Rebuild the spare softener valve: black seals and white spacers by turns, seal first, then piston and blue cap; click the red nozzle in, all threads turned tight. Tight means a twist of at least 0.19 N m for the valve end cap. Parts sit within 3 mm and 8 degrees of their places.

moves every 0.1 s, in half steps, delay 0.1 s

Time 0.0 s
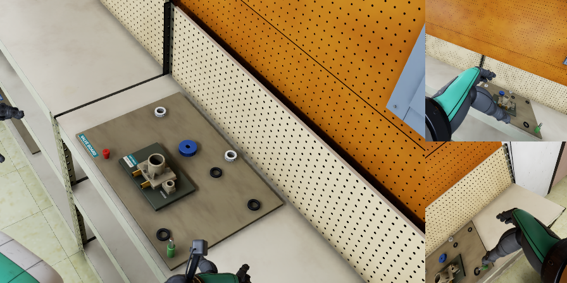C549 R518743382500556583594528481096t515488623i521606624m504606625r487607622l472604602e498769286 L394734454591542496480535409096t515512623i521394624m504394625r487393622l472396602e307800432

hold
B502503495
B506511482
B512521464
B518530449
B523536438
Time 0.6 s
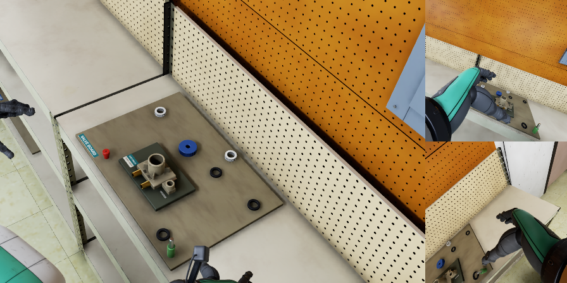C549 R520743378506556583592528474096t515488623i521606624m504606625r487607622l472604602e495769285 L401733459590542490473536410096t515512623i521394624m504394625r487393622l472396602e312800441

L502502506 B525539432
B525539432
B523536438
B518529448
B513521463
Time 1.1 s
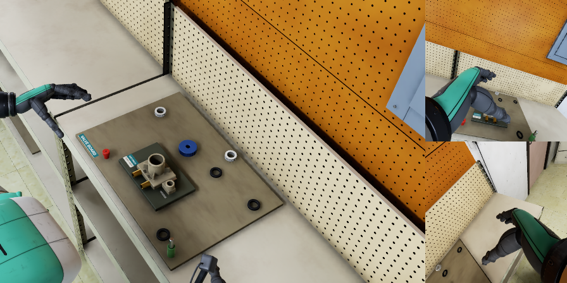C549 R527743369525556579584528454096t515488623i521606624m504606625r487607622l472604602e481770283 L430734476585542469453535419096t515512623i521394624m504394625r487393622l472396602e338800477

B506511481
hold
hold
hold
hold
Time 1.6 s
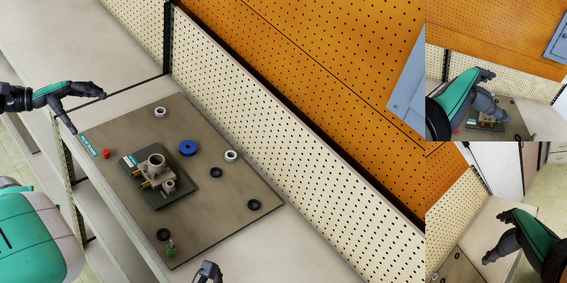C549 R528743366529556578582528449096t515488623i521606624m504606625r487607622l472604602e477769283 L436733477584542465449535421096t515512623i521394624m504394625r487393622l472396602e348800487

R502500504
hold
hold
hold
hold
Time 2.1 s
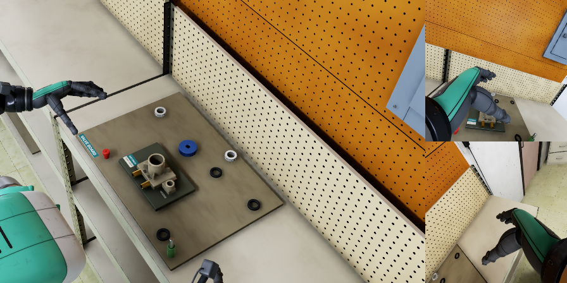C549 R528743366529556578582528449096t515488623i521606624m504606625r487607622l472604602e477769283 L436734477584542465449535421096t515512623i521394624m504394625r487393622l472396602e348800487

hold
R500496500 L500498500
R496486499e499490502 L496488499e486486492
R494472498e493478502 L494474498e472470483
R494456498501500498500e489462501 L491460498500500497500e465452480
R494446498e483448499 L494450498e462440480
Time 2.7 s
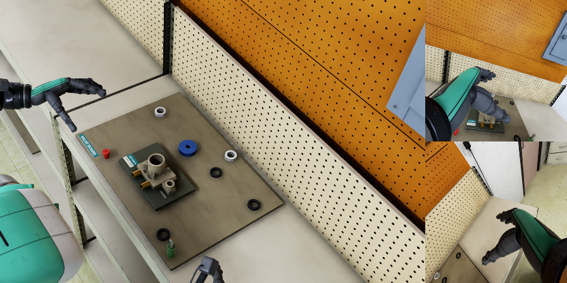C549 R528739366529556578582528450096t515488623i521606624m504606625r487607622l472604602e476767284 L436730477584541465449535421096t515512623i521394624m504394625r487393622l472396602e346796485

R496442499e485444503 L496444499e467430487
R500440500e488442506 L500440500e474424494
R503448503e488446506 L502444501e478432495
R502452501e487450503 L502450501e479436494
R501456498e487454500 L503456500e479444494
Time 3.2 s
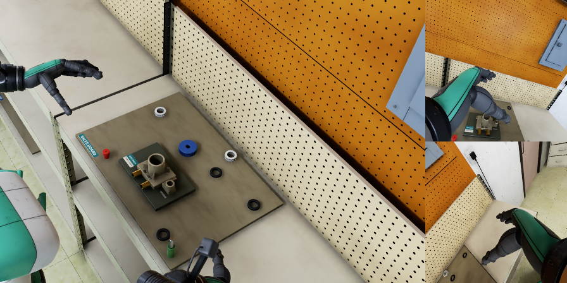C549 R527724366529555578582528450096t515488623i521606624m504606625r487607622l472604602e473753285 L435715477584541465450536421096t515512623i521394624m504394625r487393622l472396602e338779482

R501460498e487456500 L501460498e484446495
R503462500e489456501 L503460500e484446495
R502462501e490458502 L502460501e484446495
R502462501e490456502 L502460501e482444493
R502462501e490456500 L503460500500500500500e481442492
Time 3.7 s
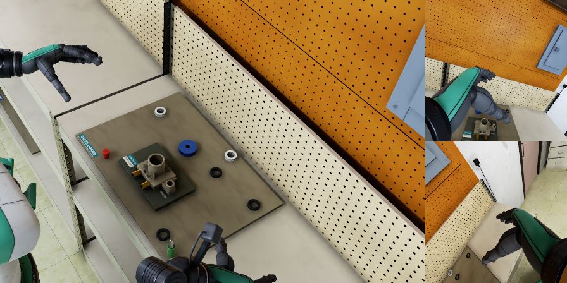C549 R527713366529555578582528450096t515488623i521606624m504606625r487607622l472604602e470741285 L436704477584541465450536421096t515512623i521394624m504394625r487393622l472396602e333764481

R503470500e490460497 L503468500e477446487
R506484499499500502500e493474499 L504482501499500502500e483462489
Le491482492
R504506501 L504502501
R502498501 L503498500
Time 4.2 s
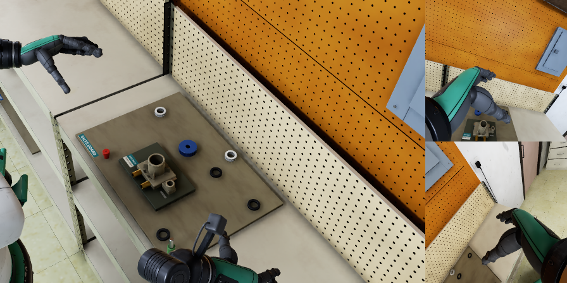C549 R528708366529556578582528450096t515488623i521606624m504606625r487607622l472604602e468733285 L436699477584541465450535421096t515512623i521394624m504394625r487393622l472396602e329753479

hold
hold
hold
Li499500500m500513500r500505501
Li496500500m500539491r500528499l501515506
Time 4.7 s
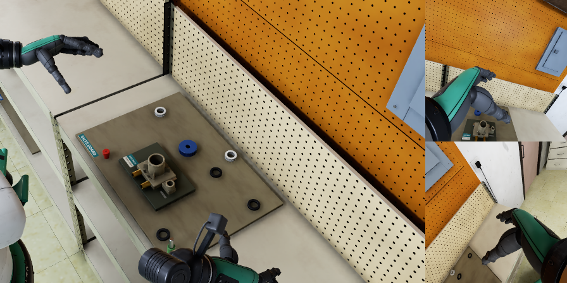C549 R528708366529556578582528450096t515488623i521606624m504606625r487607622l472604602e468733285 L436699477584541465450535421096t515512623i521394624m504394625r487393622l472396602e329754479

Li495500500m501557468r501560478l505546502
Li495500500m502547453r502559452l507564478
Lm502524459r504536447l506548454
Ll503521458
Ll500500478
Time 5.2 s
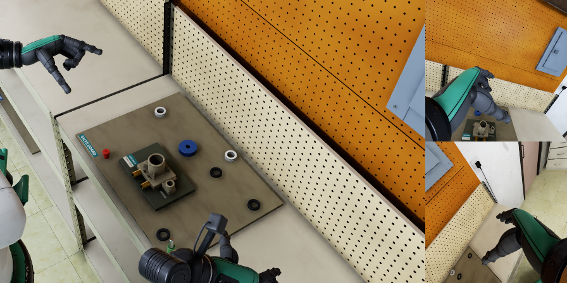C549 R528708366529556578582528450096t515488623i521606624m504606625r487607622l472604602e468733285 L437699477584541465450535421072t515512623i515395624m506456578r490460573l478463574e329754479

Lr500499497l500499493
Lr500500499l500499497
Ll501500498
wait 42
L501484498502502501500t500496501i500509502
L503464497t500491502i500515502
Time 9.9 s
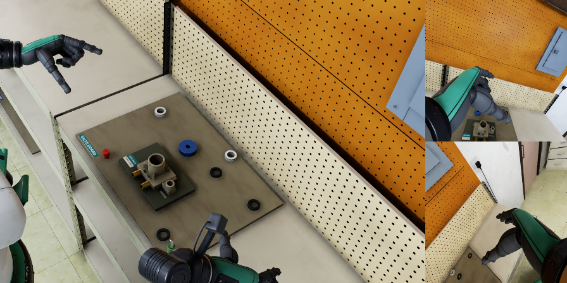C549 R528708366529556578582528450096t515488623i521606624m504606625r487607622l472604602e468733285 L437699477584541465450535421072t515512623i515395624m506456575r490460566l479461560e329754479

L512442492502502504500t500489501i500516497
L524430483502502507500t500488500i500512493
L550444461505504509500t500490496i500510486
L572474443507506511500t500490491i501509486e573426544
L580518436507508513500t500488483i500503492e560442528
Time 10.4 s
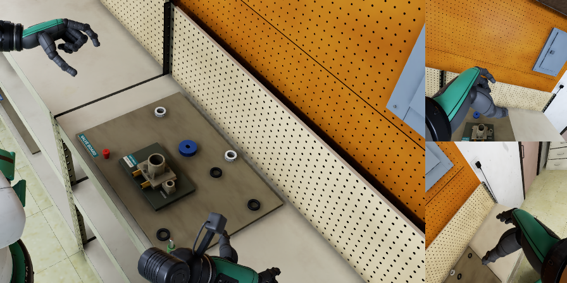C549 R528708366529556578582528450096t515488623i521606624m504606625r487607622l472604602e468733285 L442686473581547464446534423045t515497624i515416618m506456575r490460566l479461560e340740489

L578558439509508518500t501490487i500500498e540462517
L568582445510510519500t500492500i501508496m500500498r500499499l500500498
L560594451510510519500t499502502i500502498m500500499r500499500l500500499
L554600456510512519500t499499500i500502500
L550604461511512522500t500501494i500496500m500500501r500500501l500500501
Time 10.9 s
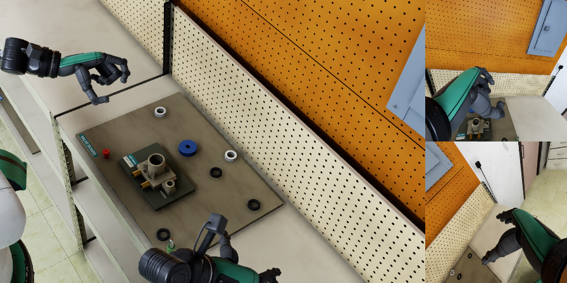C549 R528708366529556578582528450096t515488623i521606624m504606625r487607622l472604602e468733285 L461701458569562463435531431027t516484614i516426607m506456573r490460566l479461559e352729494

L546606465512512523500e532482508
L544608469512512523500t500500497i500499499e532476505
L540610470512512523500
L536612472511510524500
L533614475511510524500t500500499
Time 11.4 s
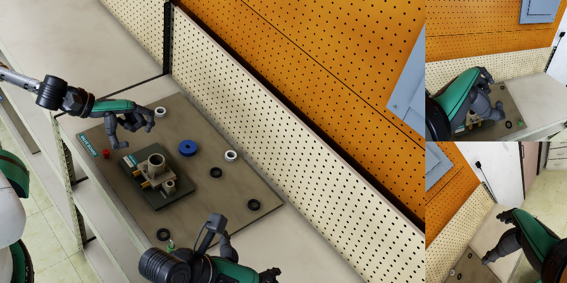C549 R528708366529556578582528450096t515488623i521606624m504606625r487607622l472604602e468733285 L472730448550579464422523442030t516484608i516422607m506456574r490460566l478461560e361724497

L532616477512510523500
L530616478511510522500
L526618480511510522500
L524618483510510519500
L523618488509508518500
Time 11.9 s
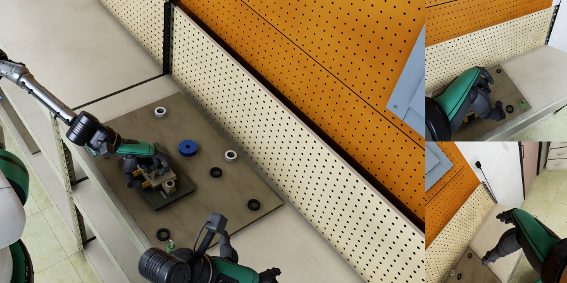C549 R528708366529556578582528449096t515488623i521606624m504606625r487607622l472604602e468733285 L480761442528591469413511452029t516484607i516422608m506456574r490460566l478461560e374712494

L522620489509506515500
L519620490507506513500
L515612491505506509500
L511600496505504507500
L507582498
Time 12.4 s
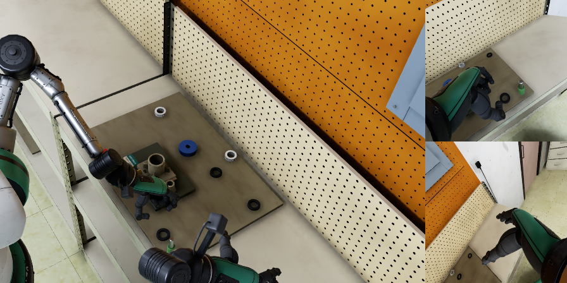C549 R528708366529556578582528449096t515488623i521606624m504606625r487607622l472604602e468733285 L484793439513596474409501459029t516484607i516422608m506456574r490460566l478461560e397708491

L506564499
L504542501500498500500
L502524501
L500510500
hold
